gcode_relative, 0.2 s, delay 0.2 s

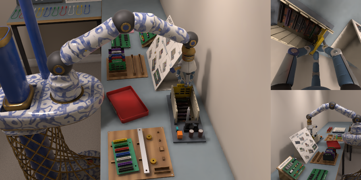R 648 56 119, 0 1 -100, 8 100 1, 11, tips 0 -15 146, 11 7 146, -11 7 146. Base. Camera 320 -1063 1003, 5 78 -63, 100 -9 -3

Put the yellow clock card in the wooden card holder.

G91 G1 X0.1 Y0.0 Z26.2 A0.0 B0.0 C0.0 S0.0
M100 (index) 2.3 -0.8 1.1
M100 (middle) -2.1 0.1 1.0
